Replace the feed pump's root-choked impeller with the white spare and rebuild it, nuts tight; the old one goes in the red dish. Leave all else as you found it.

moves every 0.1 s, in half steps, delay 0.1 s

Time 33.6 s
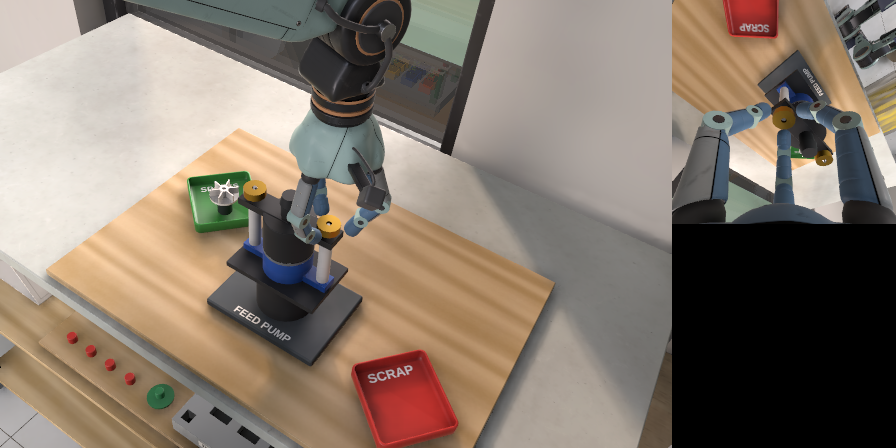C545 R507623372500600500402500518033t500475647i522512647m479512647e442529324

R500500500
hold
Rt500505500i496498500m505497500
hold
Rt500505500i496498500m505497500
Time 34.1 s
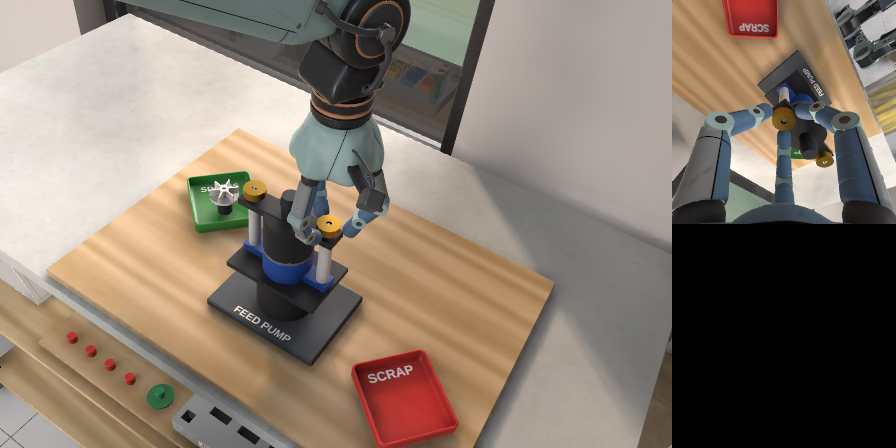C545 R507623372500600500402500518027t500479647i519511647m482511647e442529324

Rt500505500i496498500m504498500
Rt500502499i499499499m502499499
Rt500504498i494497498m506496497
Rt500507496i490495495m511494494
Rt500509496i489494495m512493494
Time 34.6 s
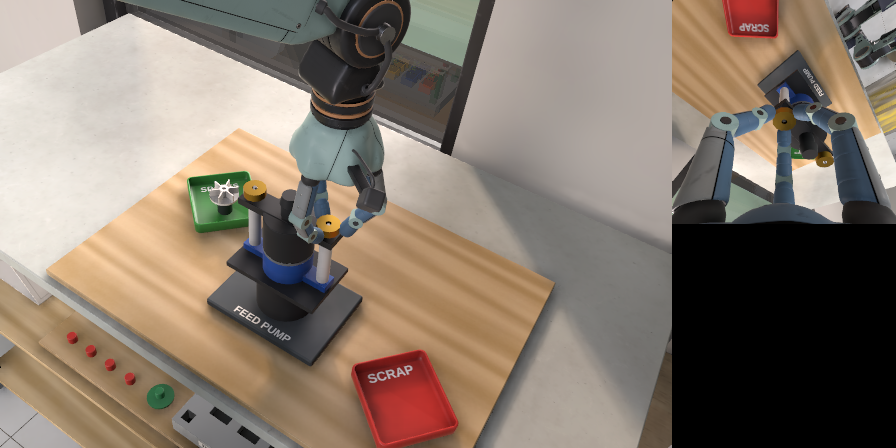C545 R507623372500600500402500518023t500481646i517510646m484510647e442529324

R500498500500498500500
R500494500500486500500t500505498i493496497m508495496
R500492500500476500500
R500494500500482500500
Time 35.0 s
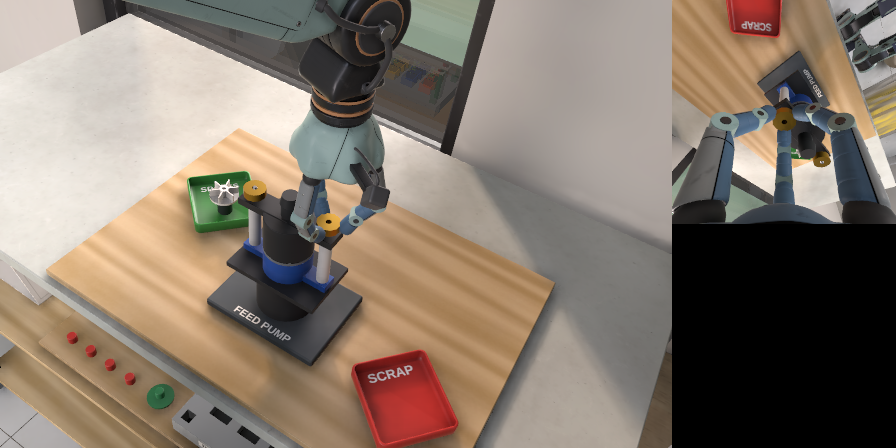C545 R507621372500600500400500507023t500481646i517510646m484509647e441529323

hold
hold
hold
R500488500
R500474500500502500500
